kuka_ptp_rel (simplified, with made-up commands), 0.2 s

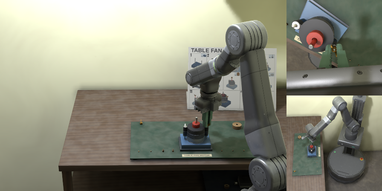R joints 42 34 91 0 55 169, 360 -364 969, 0 0 -100, -51 -86 0, 10. Torso joints 472. Camera 20 1298 1965, 31 -83 -46, -94 -35 0

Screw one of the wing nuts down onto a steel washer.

GRIP(31.2)
